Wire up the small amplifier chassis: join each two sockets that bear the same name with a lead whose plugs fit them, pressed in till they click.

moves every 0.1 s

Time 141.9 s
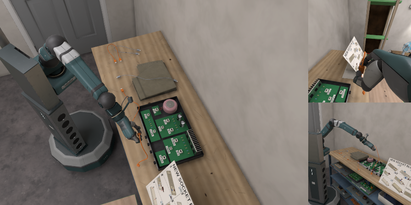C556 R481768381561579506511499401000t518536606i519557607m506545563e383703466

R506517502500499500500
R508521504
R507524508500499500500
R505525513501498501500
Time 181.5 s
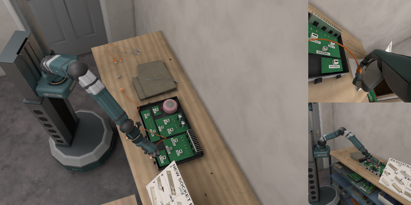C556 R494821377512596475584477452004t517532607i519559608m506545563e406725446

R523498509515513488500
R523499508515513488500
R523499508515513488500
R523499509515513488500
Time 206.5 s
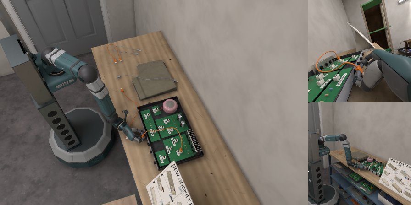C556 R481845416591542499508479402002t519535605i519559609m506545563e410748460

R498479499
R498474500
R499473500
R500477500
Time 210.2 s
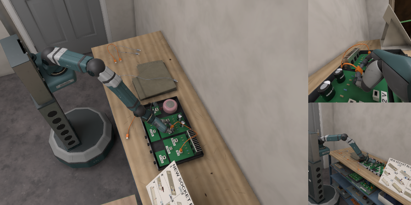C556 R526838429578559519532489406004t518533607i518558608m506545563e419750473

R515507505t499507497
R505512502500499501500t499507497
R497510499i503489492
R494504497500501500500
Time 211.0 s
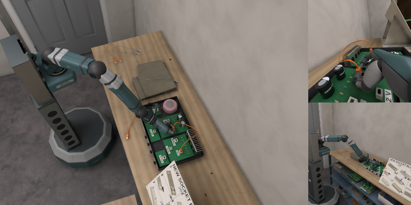C556 R527842429577560519533489406005t518532608i519558607m506545563e420754473

R499500500
hold
hold
Rt499507496i501490494
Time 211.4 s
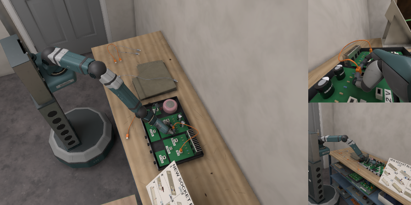C556 R527842429577560519532489406005t518531608i519558607m506545563e420754473

Rt500510495i502489493
R501497501t501517490i504483488m500500501
R502495501t501520488i504481486
R500492501t501522487i503480485m500500499
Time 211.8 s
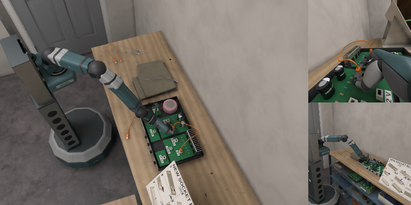C556 R528841429577560520533489406005t518531608i519558607m506545564e420753473

R497491500m500500499
R495492498
R494495498500501500500
R496498499
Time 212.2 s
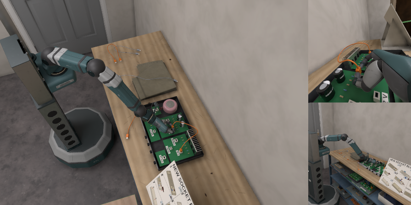C556 R526838428577561519532489406005t518532608i519558607m506545563e419750473

hold
hold
hold
R499501500502501501500t503527482i505476482
R499501499504502502500t503528480i505475480
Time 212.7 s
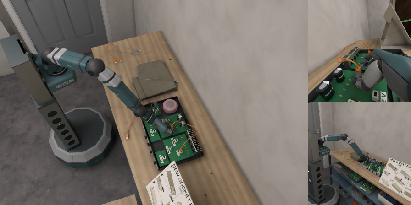C556 R525838428577561520531491405005t518532608i519558607m506545563e419749473

R499503499505502502500
R499505500504501502500i506475480
R499504500
hold
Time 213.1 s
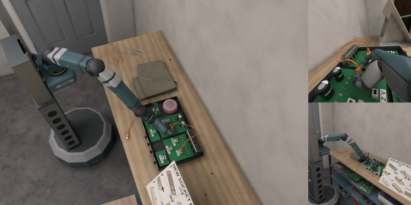C556 R525840428576562521530496405005t518532608i518558608m506545563e419749472

R500500500500500500500
hold
R500500500
R500500499498499500500
R500500499496498501500
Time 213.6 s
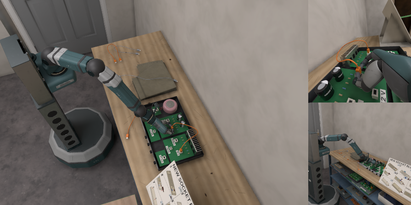C556 R525840428576562521530495405005t518532608i518558608m506545563e419750472

R500502500497498501500
R500503500
R500503500
R500504500500500500500
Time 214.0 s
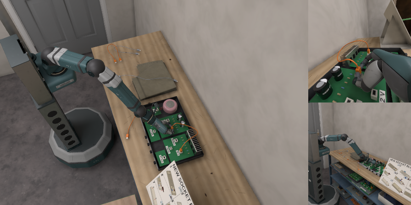C556 R525840428575563520532492405005t518532608i518558608m506545563e419750472

R500505500
R500506501t502528478
R500506501
R500507501
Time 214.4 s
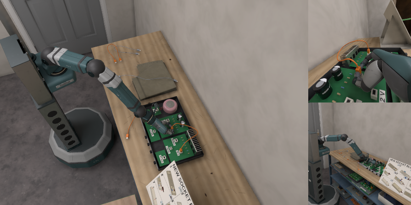C556 R525841428575563520532492406005t519532608i518558608m506545563e419751472

R500508501
R500510500
R501510500
R500510500
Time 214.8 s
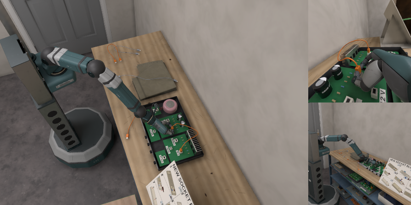C556 R525842428575563520532492406004t522533608i518558608m506545563e419752472

hold
hold
hold
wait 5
R500507500
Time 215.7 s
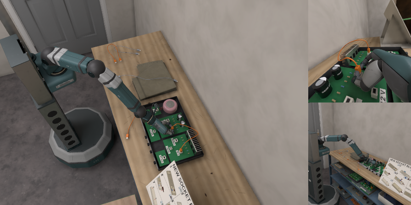C556 R525842428575563520532492406004t522533607i518558608m506545563e419752472

R500506501
R499506502
hold
R499507502
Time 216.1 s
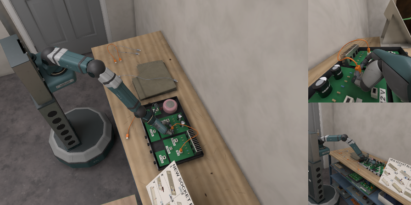C556 R525842428575563520532492406004t522533607i518559608m506545563e419751472

R499508502t497527479i506473479
R499508502
R499508502
hold
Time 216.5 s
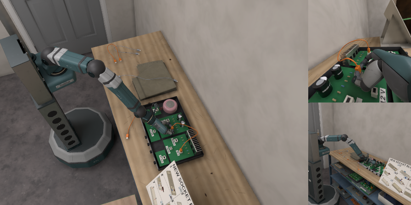C556 R525842428575563520532492406004t521533607i519559609m506545563e419752472

hold
R499507501
R498507500
R497507500
R497507500
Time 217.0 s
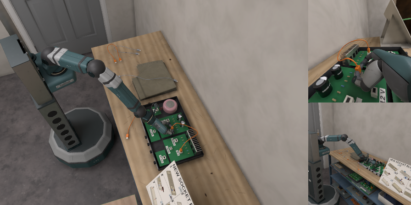C556 R525842428575563520532492406004t521533607i519559609m506545563e419751472

R498508500
R498509500
hold
hold
R497510500
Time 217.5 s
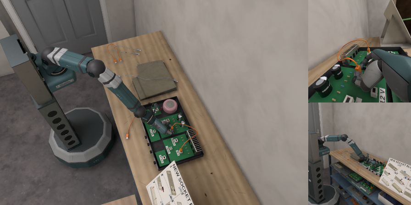C556 R525842428575563520532492406004t521533607i519559609m506545563e419751472

R497511500
R497512500
R499511500
hold
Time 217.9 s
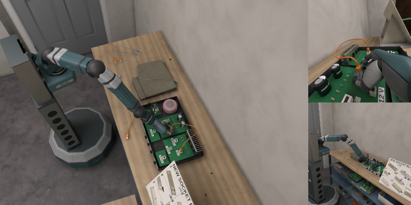C556 R524842428576562520532491406004t520533607i519559609m506545563e419752472

Rt502527480i506473479
hold
hold
hold
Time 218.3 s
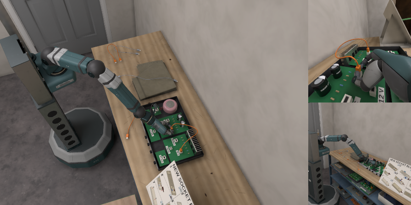C556 R524843428576562520532491406004t521533607i518559609m506545563e419752472

hold
R499511500
R500512501
R500513501
R500514501
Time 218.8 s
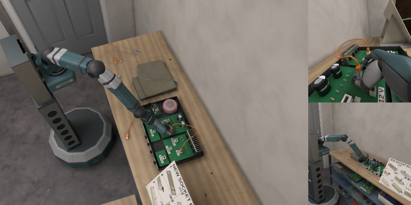C556 R524843428576562520532491406004t522533607i518559609m506545563e419752472

R501514501
hold
hold
hold
R501506501t499515492i503485491
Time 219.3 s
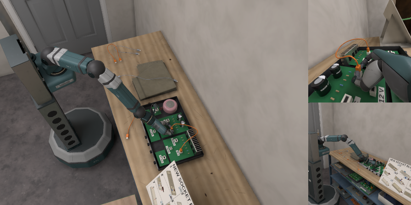C556 R524843428576562520532491406004t522533607i518559609m506545563e419753472

R501500501t500500501i500499500
R501499501t500498500i500502500
R501499501t501495501i500504500
R500496500t499494500i499507499m500499503
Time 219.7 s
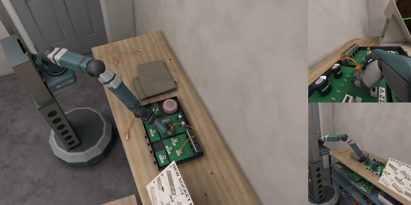C556 R524842428575563520532492406007t522531607i518561609m506545563e419751472

R501490500t497496499i499506499m500499507
R502485500t497500499i500503499m500498507
R503484501t498502499m500499507
R502490501t498502500i500499500m500500505
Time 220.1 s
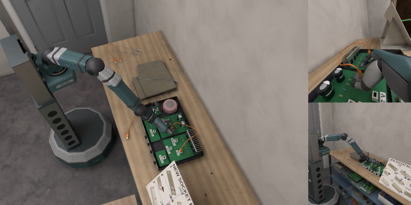C556 R525838428575563520532492406012t519528607i518566608m506543569e418747473

R501496501
Rt499500500m500501502
hold
Rt500504500i500495500
R501501501500500500500
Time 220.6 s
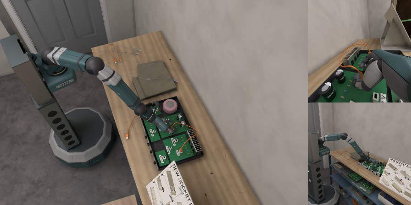C556 R525836429575563520532493406010t517529607i517565608m506544574e418747473

R501501502t500504500i501495500
Ri501495500
R500500501t500502500i501495500
Rt500502500i500495500
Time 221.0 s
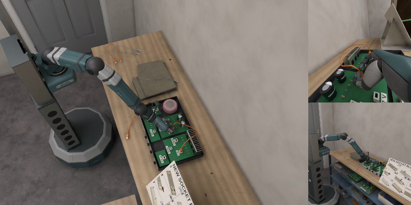C556 R526836429575563521532493406002t517534607i519558608m506544574e418747473

Rt500503500i500495500
R500502500t500503500i500495500
R500504500t500503499
R499505499t500503500i501495499
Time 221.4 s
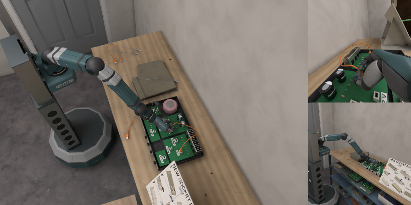C556 R526837429575563521532492406000t518536607i519553608m506544574e418747473

R499506498t500503500i501495499
R499509497t499500500i500498499
R499513498t501511494i502490493m500500499
R499517500t502521486i504482485m500500497
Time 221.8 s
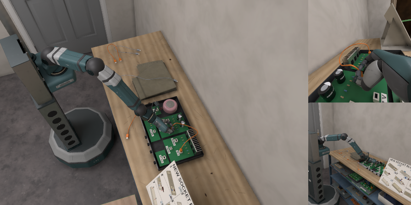C556 R526837428575562520532492406000t519536606i519551608m506544574e419749473

R499521501t503527480i506477479
R499524501t502525483i505478482m500500497
R499525502m500500497
R499525502m500500497
